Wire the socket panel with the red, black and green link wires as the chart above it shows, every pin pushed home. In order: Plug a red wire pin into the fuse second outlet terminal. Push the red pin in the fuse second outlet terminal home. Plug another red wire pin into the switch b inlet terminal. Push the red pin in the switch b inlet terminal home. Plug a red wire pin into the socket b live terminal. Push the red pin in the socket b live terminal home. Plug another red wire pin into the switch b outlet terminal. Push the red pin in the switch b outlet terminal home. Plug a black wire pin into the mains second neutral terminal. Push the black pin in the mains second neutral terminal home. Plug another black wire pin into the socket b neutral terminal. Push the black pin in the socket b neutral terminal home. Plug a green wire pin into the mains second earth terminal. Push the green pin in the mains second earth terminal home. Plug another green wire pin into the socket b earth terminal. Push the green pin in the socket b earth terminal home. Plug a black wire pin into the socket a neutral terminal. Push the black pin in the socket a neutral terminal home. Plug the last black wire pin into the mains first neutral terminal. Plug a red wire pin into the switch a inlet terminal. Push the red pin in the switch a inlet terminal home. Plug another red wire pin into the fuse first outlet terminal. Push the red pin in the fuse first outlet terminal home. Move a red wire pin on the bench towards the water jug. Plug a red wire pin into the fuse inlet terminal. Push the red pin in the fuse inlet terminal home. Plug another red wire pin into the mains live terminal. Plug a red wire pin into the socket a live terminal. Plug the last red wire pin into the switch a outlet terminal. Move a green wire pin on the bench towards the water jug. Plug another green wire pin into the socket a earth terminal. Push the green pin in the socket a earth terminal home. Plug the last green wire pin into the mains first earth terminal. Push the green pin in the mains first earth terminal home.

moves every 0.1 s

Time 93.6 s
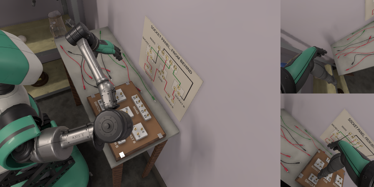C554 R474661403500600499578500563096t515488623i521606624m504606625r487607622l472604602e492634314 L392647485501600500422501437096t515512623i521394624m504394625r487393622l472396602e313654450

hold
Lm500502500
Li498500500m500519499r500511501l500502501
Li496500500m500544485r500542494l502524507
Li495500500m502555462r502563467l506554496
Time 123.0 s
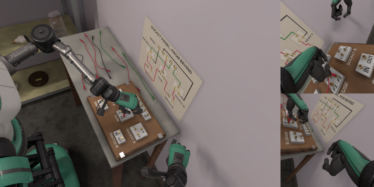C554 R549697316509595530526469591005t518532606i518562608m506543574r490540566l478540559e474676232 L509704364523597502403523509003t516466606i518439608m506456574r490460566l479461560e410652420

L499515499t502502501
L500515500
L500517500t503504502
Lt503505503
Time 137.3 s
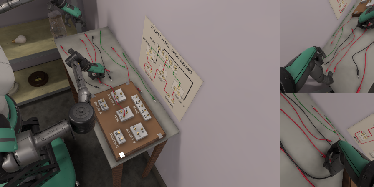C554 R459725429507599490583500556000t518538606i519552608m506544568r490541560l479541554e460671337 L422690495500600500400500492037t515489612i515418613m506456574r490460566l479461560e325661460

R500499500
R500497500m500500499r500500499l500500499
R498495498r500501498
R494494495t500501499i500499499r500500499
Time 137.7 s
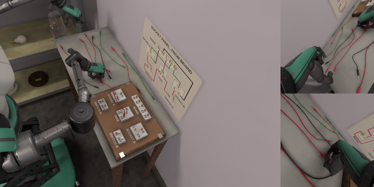C554 R459724429507599490582500557000t518538606i519552608m506544567r490542559l479541554e460671337 L422690495500600500400500492037t515489612i515418613m506456574r490460566l479461560e325661460

R490495492m500500502r500500501l500499501
R488498491r500499503l500499502
R489502492t500501500m500500503e502498497
R494505495
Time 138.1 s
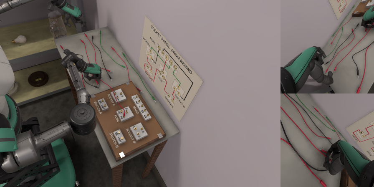C554 R455724425507599490583500556000t518538606i519552608m506544569r490541561l478540555e461671336 L422690495500600500400500492037t515489612i515418613m506456574r490460566l479461560e325661460

R498506498l501500501
R499507500
R500506500
R500504500
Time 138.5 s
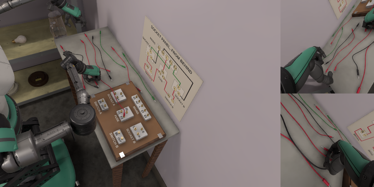C554 R454726425507599490582500557000t518538606i519552608m507544570r490541562l479540556e461672336 L422690495500600500400500492037t515489612i515418613m506456574r490460566l479461560e325661460

hold
R500501500
hold
hold
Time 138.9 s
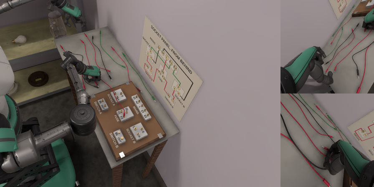C554 R454727425507599490583500556000t518538606i519552607m507544570r490541562l479540556e461672336 L422690495500600500400500492037t515489612i515418613m506456574r490460566l479461560e325661460

hold
Rt500502499i500498499
Rt500504498i501496498m500500499r500500499l500500499
Rt500505498i501495498m500500497r500500497l500500498
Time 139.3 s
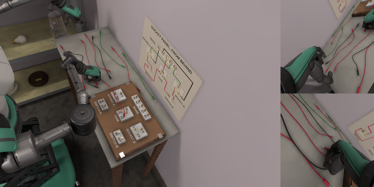C554 R454727425507599490583500556000t518538606i519552607m507544570r490541562l479540556e461672336 L422690495500600500400500492037t515489612i515418613m506456574r490460566l479461560e325661460

Rt500506497i501494497
Rm500500497r499500497l500501498
Rm500500497r499501497l500501498
Rm500500497l500501498
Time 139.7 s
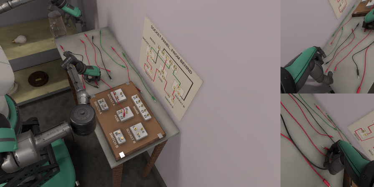C554 R454727425507599490583500556000t518539606i519551607m507544566r490541558l478540553e461672336 L422690495500600500400500492037t515489612i515418613m506456574r490460566l479461560e325661460

Rl500501498
Rm500501499r500501499
R500500500t500503498i500498498m500500502r500500501l500500501
R500499500t500498500i500505500m500497504r500499506l501499504
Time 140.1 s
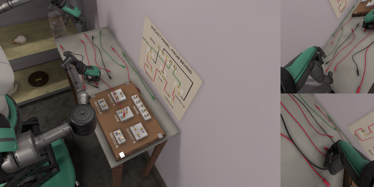C554 R454727425507599490583500556000t518539606i519552607m507545564r490542557l478541552e461672336 L422690495500600500400500492037t515489612i515418613m506456574r490460566l479461560e325661460

R500499500500500499500t500494500i499510500m500499506r500499505l500499505
Rt500493501i499510501l500499503
R499498499i499506501m500501506r500498504l500500502
R499497499m499500505
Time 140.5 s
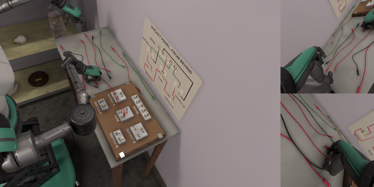C554 R454727425508599490583499556005t518532606i518562608m507543571r490540562l478540556e461672336 L422690495500600500400500492037t515489612i515418613m506456574r490460566l479461560e325661460

R499493499r500499503l501500502
R499489498
R498486497r500501501
R497487496l500499501
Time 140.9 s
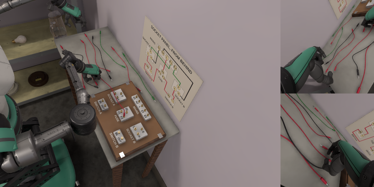C554 R454723424508599490583499557006t518532607i518562608m506543574r490540565l479540558e462670335 L422690495500600500400500492037t515489612i515418613m506456574r490460566l479461560e325661460

R497491495
R497495496t500501500
R498499498500500501500l501500501
R499501500
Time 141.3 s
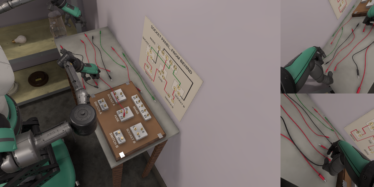C554 R453720423508599490582499557005t518532607i518562608m506543574r490540566l478539559e462669334 L422690495500600500400500492037t515489612i515418613m506456574r490460566l479461560e325661460

R500502500
hold
hold
hold
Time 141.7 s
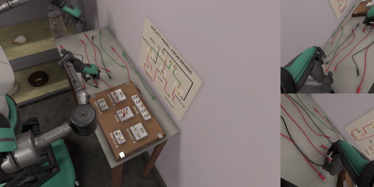C554 R453721423507599490583500556005t518533607i518562608m506543574r490540566l479539559e462670334 L422690495500600500400500492037t515489612i515418613m506456574r490460566l479461560e325661460

hold
R501502499500499500500
R503504499500497500500
R504506500500496500500
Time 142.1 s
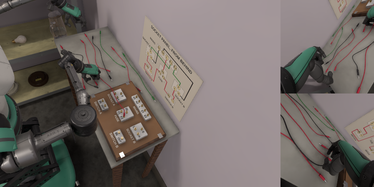C554 R453721423507599490582500557005t518533607i518562608m506543574r490540566l479539559e463670334 L422690495500600500400500492037t515489612i515418613m506456574r490460566l479461560e325661460

R504507500500497500500
R503507500
R503506501500499500500
R502504501
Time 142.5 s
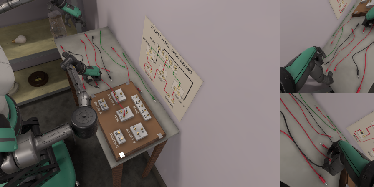C554 R455725423508599490580500560005t518533607i518562608m506543574r490540566l479539559e463671333 L422690495500600500400500492037t515489612i515418613m506456574r490460566l479461560e325661460

R501503500
R500501500e500497500
hold
hold
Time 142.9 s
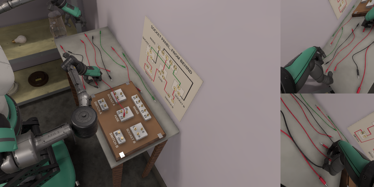C554 R455725423508599490580500561005t518533607i518562608m506543574r490540566l479539559e463671333 L422690495500600500400500492037t515489612i515418613m506456574r490460566l479461560e325661460

hold
Rt500502500i500497500
Rt500504500i501495500
Ri501494500
Ri501494500
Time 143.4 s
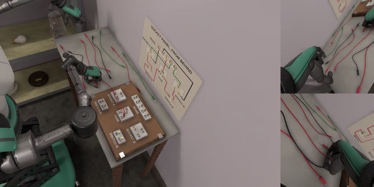C554 R455725423508599490579500561000t518536607i519558608m506543574r490540566l479539559e463671333 L422690495500600500400500492037t515489612i515418613m506456574r490460566l479461560e325661460

Ri500494500
Rt499501500i500495499
Rt499502500
Rt500503500
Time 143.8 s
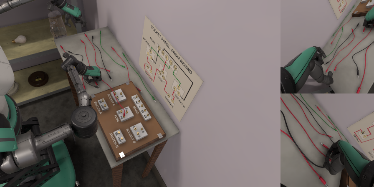C554 R455725423508599490579500561000t517537607i519552608m506543574r490540566l479539559e463671333 L422690495500600500400500492037t515489612i515418613m506456574r490460566l479461560e325661460

Rt500504500
Rt500505500
Rt500501499i500498499
Rt501502498i501496498m500501498r500500498l500500498
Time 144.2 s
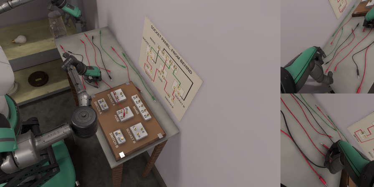C554 R455725423508599490579500561000t517540607i519553608m506543574r490540566l479539559e463671333 L422690495500600500400500492037t515489612i515418613m506456574r490460566l479461560e325661460

Rm500500497r500500497
Rr500500497l500500497
Rm500500497r500500497
Rt500502499r500501498l500501498
Ri500498499r500501498
hold
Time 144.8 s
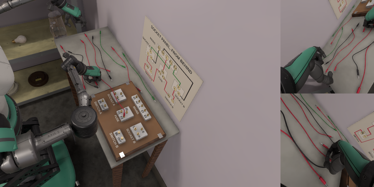C554 R455725423508599490579500561000t517540606i520551607m506543569r490541562l478540555e463671333 L422690495500600500400500492037t515489612i515418613m506456574r490460566l479461560e325661460

Rm501500499
hold
Rt500501499
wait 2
R500499500t500501499i500500499
R500498500t500497500i499505500m500500502r500500502l500500501
Rt500493501i499510500m499500505r500500504l500500502
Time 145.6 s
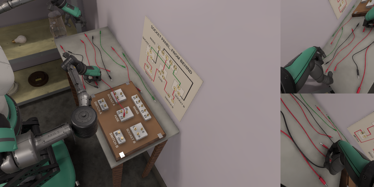C554 R455725423508599490580500561000t517538606i519554607m507543569r490541562l478540556e463671333 L422690495500600500400500492037t515489612i515418613m506456574r490460566l479461560e325661460

Rt500493501i498510501r500500505
Rt500495500i499507501r500500502l500500502
R500498500m500500502r500500501
R500495501501500501500i500501500
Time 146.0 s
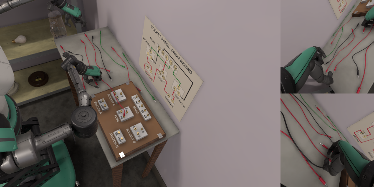C554 R455724423508599490580500561006t517532606i518562608m506543574r490541565l478540558e463671333 L422690495500600500400500492037t515489612i515418613m506456574r490460566l479461560e325661460

R501492502502499501500l500499501
R504490505504498503500
R507490508506497505500l501499501
R508493511508496506500
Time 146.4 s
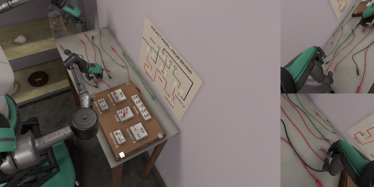C554 R456721426502600497578500563006t517532606i518563608m506543574r490540566l478539559e464670331 L422690495500600500400500492037t515489612i515418613m506456574r490460566l479461560e325661460

R509497511508496506500
R507501509506497505500
R504503506504498503500
R501504503
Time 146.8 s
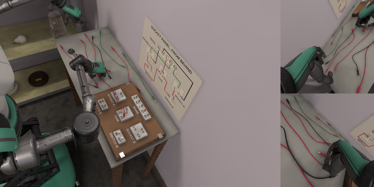C554 R458721430496600504575500566006t517532606i518563608m506543574r490540566l479539559e465673329 L422690495500600500400500492037t515489612i515418613m506456574r490460566l479461560e325661460

R501503501501499500500
hold
hold
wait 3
R499502501
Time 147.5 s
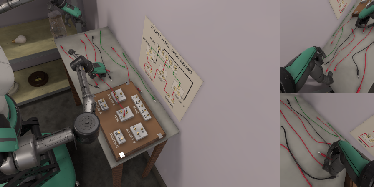C554 R459722430496600505574500567006t517532606i518563608m506543574r490540566l479539559e465674328 L422690495500600500400500492037t515489612i515418613m506456574r490460566l479461560e325661460

R500504503500501500500
R501506504
R501508505
R501508504
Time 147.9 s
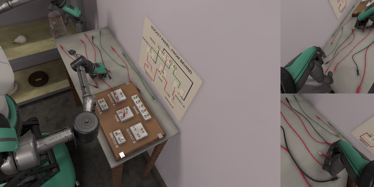C554 R459724432496600505575500566006t517532606i518563608m506543574r490540566l479539559e464675330 L422690495500600500400500492037t515489612i515418613m506456574r490460566l479461560e325661460

R501506502
R501504501501500500500
R501503500
R501501500
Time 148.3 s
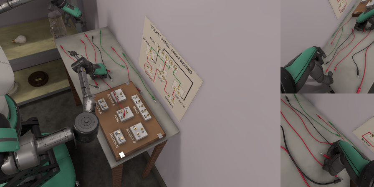C554 R459727433496600505575500566006t517532606i518563608m506543574r490540566l479539559e464676330 L422690495500600500400500492037t515489612i515418613m506456574r490460566l479461560e325661460

hold
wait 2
R500500500
R500502500
R501503500
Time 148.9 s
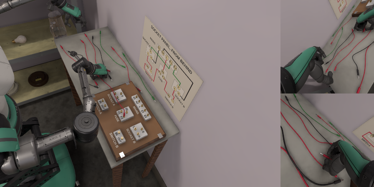C554 R460727433496600506575499566006t517532606i518562608m506543574r490540566l479539559e464676330 L422690495500600500400500492037t515489612i515418613m506456574r490460566l479461560e325661460

R501505501
R500500500t501501500
R499499499i500499501
hold
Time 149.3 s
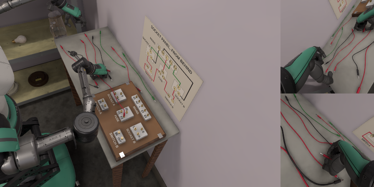C554 R460727433496600505575499566005t518532606i518562608m506543574r490540566l479539559e464676330 L422690495500600500400500492037t515489612i515418613m506456574r490460566l479461560e325661460

Ri500499500
hold
hold
R500502500
R500503500499500501500
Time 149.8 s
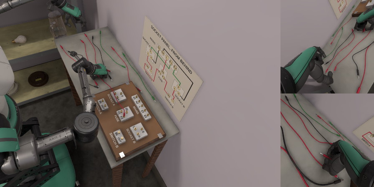C554 R460727433496600505575499566004t518533606i518561607m506543574r490540566l479539559e464676330 L422690495500600500400500492037t515489612i515418613m506456574r490460566l479461560e325661460

Rt499500500
hold
Rt499499501
hold
Rt500502501i500498501
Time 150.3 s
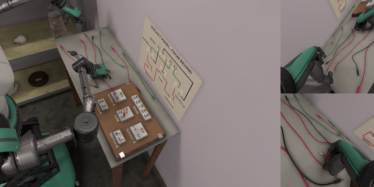C554 R460727433495600505575500566004t517533606i518561607m506543574r490540566l479539559e464676330 L422690495500600500400500492037t515489612i515418613m506456574r490460566l479461560e325661460

Rt500504501i500496501
Rt500504500
Rt500503500i500495500
Ri501495500
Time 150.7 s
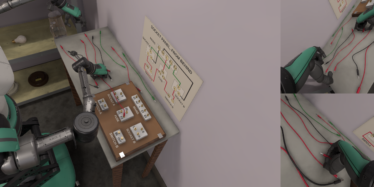C554 R460727433495600505575500566000t517537606i518557608m506543574r490540566l479539559e464676330 L422690495500600500400500492037t515489612i515418613m506456574r490460566l479461560e325661460

hold
Rt500498499i500500499
Rt500501498i500498498m500500498r500500499l500500499
Rt501503497i501496497m500500497r500500497l500500497
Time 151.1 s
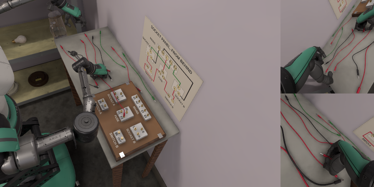C554 R460727433495600505575500566000t517536605i519556606m506543573r490540565l479539559e464677330 L422690495500600500400500492037t515489612i515418613m506456574r490460566l479461560e325661460

Rt501505498i501495498m500500497l501500497
Rm500500497r500500497
Rm500500497r500500497l501501498
Rm500500497l500500498
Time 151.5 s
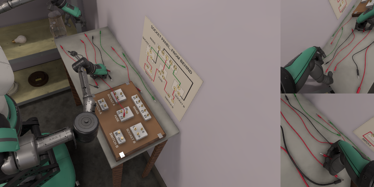C554 R460728433495600505575500566000t518537605i519555606m506543569r490540561l479540555e464677330 L422690495500600500400500492037t515489612i515418613m506456574r490460566l479461560e325661460

Rm500500497r500500497l500500498
Ri500495499m500500497r500500497l500500498
hold
Rm500500497r500501498l500501498
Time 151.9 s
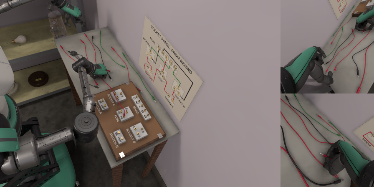C554 R460727433495600505575500566000t518537605i519554607m506543566r490540558l479540553e464676330 L422690495500600500400500492037t515489612i515418613m506456574r490460566l479461560e325661460

Rt500503499i500497499
Rm500501499r499502499
Rt500502499m500501501r499501501l500500501 L501500499t501497496i501503496
R500499499 L503501495500501498500t501491494i501508494
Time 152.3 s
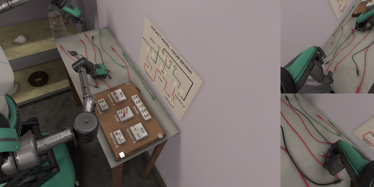C554 R459727433495600505575500566000t518537605i519555607m506544565r490542558l478541552e464676330 L422690495500600500400500492034t515487610i516420611m506456574r490460566l479461560e325661460

R500496499 L507504489500502496500t502488495i502511496
R502488496500499498500t500503499m500500502r500500501l500500501 L513507481499504494500t501489497i501510498
R503480492499497496500 L519510472498505491500t501490499i501511500
R506473485499493494500 L524512464498506488500t501493500i501505500
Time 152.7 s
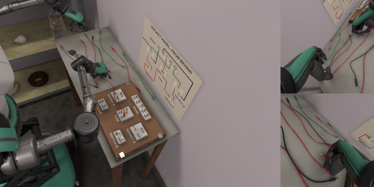C554 R460722431499600504573498568000t517537605i519555607m507544567r490542559l478541554e465674329 L429693486511599499401511498014t517473606i517434608m506456574r490460566l479461560e324662460

R509468479498490492500 L527514460498507487500t501495500i501505500
R511465473497488490500t501504499i501496498l501500500e513478472 L528515458498508486500t501496500i501504500
R512465470497486488500i501495497m500500499r500500499l501500499e512476469 L528516458498508486500t500503499i501505498r500500499l500500499
R512464468497485488500t501505498i501494497m500500498r500501498 L528516458498508486500t500503500i500502500l501500500
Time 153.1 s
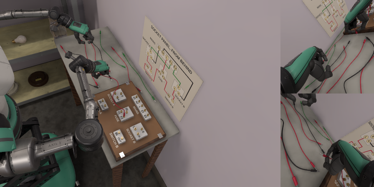C554 R465709421512599502561491579000t518537606i519555607m507544567r490542559l478541553e470666318 L441699472527596495404527508008t518470606i518438607m506456574r490460566l479461560e323664460

R512465468496485488500m500500497l500501498 L528516458498508486500t500498500l501500500
R513468467496485488500r500501498 L528516458498507485500t500497501
R514472466496486487500t500506498m500501498 L528516460498507486500t500498500i500501500
R515480462497486487500e502489455 L526514463498507487500t501495497i501506497m500500498r500500499l500500499
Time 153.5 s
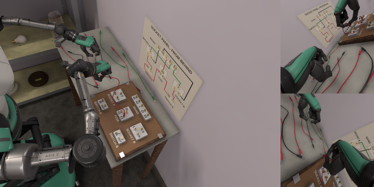C554 R473694406532595503537485592000t517538606i519554608m507545563r490543557l478542552e474660302 L455706453546588489414548518006t518469606i518439608m506456574r490460566l479461559e329666461

R516488459497485488500 L522512468498506489500t500499500i499500500m500501500r500500501l499500500
R517494456496485488500 L516509476498504492500i500498501m500500501r500500501
R517498455496486488500 L510505484499503494500l500500501
R518500454497486488500 L505502493
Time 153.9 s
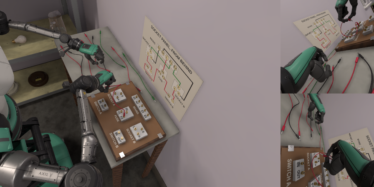C554 R481692388547588507514484598000t517538606i519554608m507545563r490543557l478542551e473659280 L462709444555582485421557522005t518468607i518438608m506456574r490460566l478461560e335669463

R518500454497485488500
R518500454496485488500
R518500454496486488500
R518500454496486488500
